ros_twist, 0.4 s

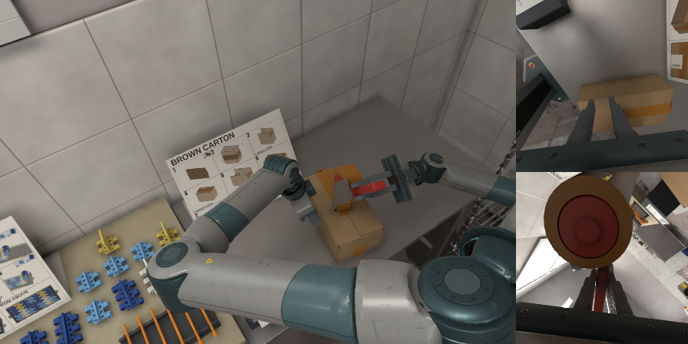R 440 31 300, 10 97 22, -81 21 -54, 22. L 504 125 180, -8 -33 -94, 97 -24 0, 30. Base. Camera 45 494 1077, 59 -28 -76, -52 -85 -10

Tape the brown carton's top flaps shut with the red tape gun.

right_twist: {linear: {x: -0.144, y: 0.037, z: -0.025}, angular: {x: -0.07, y: -0.33, z: -0.01}}
right_gripper: {position: 0.000}
left_twist: {linear: {x: 0.000, y: 0.000, z: 0.000}, angular: {x: 0.00, y: 0.00, z: 0.00}}
left_gripper: {position: 0.030}
cmd_vel: {linear: {x: 0.000, y: 0.000}, angular: {z: 0.000}}
